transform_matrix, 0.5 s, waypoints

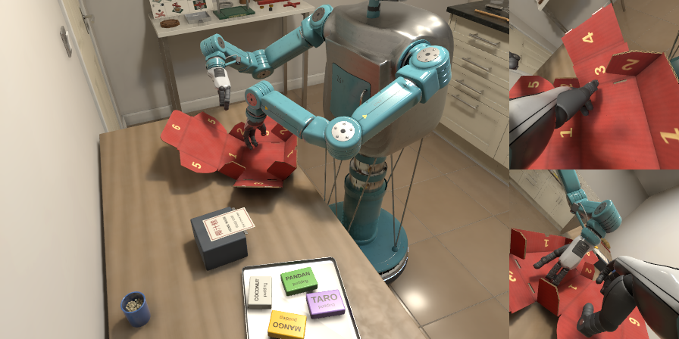R 521 -163 139, 14 22 -96, 23 94 25, 28, tips 16 17 106, 16 76 108, 6 43 75. L 467 -29 31, 4 35 -94, -6 94 35, 0, tips 64 -95 80, 23 -81 105, 5 -85 111. Base. Camera 896 910 769, -31 -72 -62, -90 44 -6
right matrix: -0.963 0.231 0.139 0.521 0.258 0.940 0.224 -0.163 -0.079 0.252 -0.964 0.139; gripper: 0.028; thumb: 0.016 0.017 0.106; index: 0.016 0.076 0.108; middle: 0.006 0.043 0.075
left matrix: -0.997 -0.062 0.044 0.467 -0.043 0.936 0.350 -0.029 -0.063 0.347 -0.936 0.031; gripper: 0.000; thumb: 0.064 -0.095 0.080; index: 0.023 -0.081 0.105; middle: 0.005 -0.085 0.111
base: 0.000 0.000 0.000

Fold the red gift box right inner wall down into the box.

right matrix: -0.961 0.238 0.141 0.552 0.265 0.938 0.224 -0.160 -0.079 0.252 -0.964 0.136; index: 0.016 0.077 0.108
left matrix: -0.997 -0.065 0.041 0.493 -0.048 0.938 0.343 -0.051 -0.061 0.340 -0.938 0.020; middle: 0.004 -0.084 0.111
